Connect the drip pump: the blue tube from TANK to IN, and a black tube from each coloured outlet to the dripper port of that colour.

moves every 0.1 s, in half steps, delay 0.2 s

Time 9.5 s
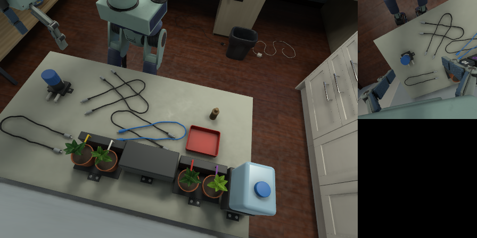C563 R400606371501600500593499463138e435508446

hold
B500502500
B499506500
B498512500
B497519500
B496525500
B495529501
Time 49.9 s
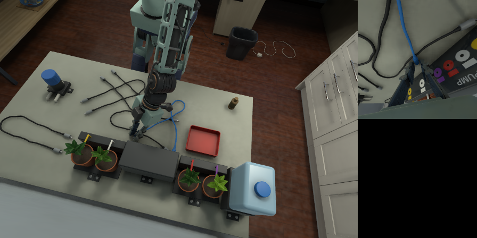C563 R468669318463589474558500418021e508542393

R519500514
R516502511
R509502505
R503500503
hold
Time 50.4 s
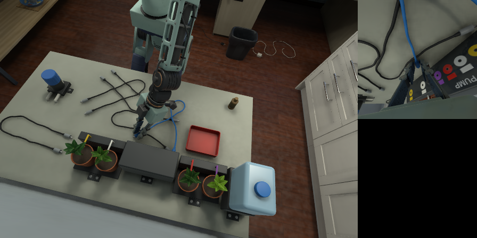C563 R472669321463589474558500418021e511541395

hold
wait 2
R500502500500500500479
hold
hold
R500500500
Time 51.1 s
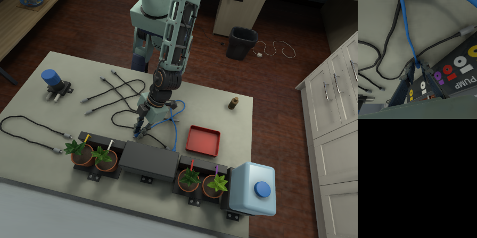C563 R472669321463589474558500419019e511541395

hold
hold
hold
hold
R503476505
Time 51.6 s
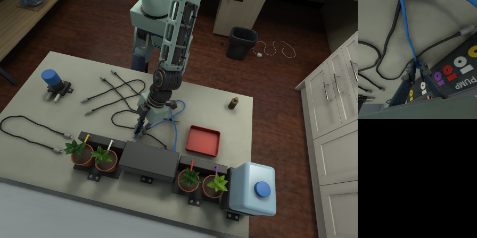C563 R472670321463589474558500419013e511541395

R510450509
R529426508500496500500e488450542
R549416502500490500500
R568414494500486500500
R582422490500484500500
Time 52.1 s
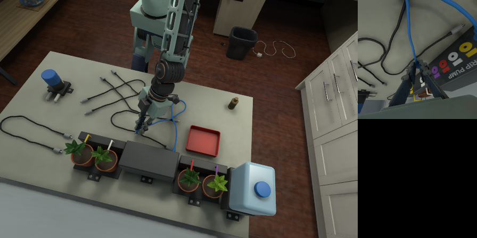C563 R475660322464589473559500419012e510534401

R594432485499482502500
R601440481499480502500
R605456480500476500500
R610474479500472500500
R612494480500470500500
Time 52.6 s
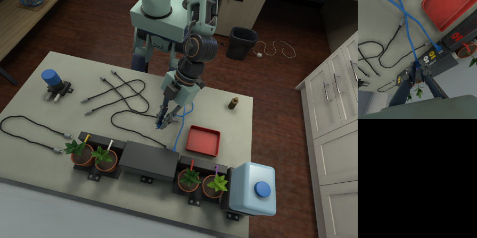C563 R498639319468589467571500430012e512525412

R616508481498470499500
R614516480498468499500
R614520480498466499500
R612522480498468499500
R614524478498470499500
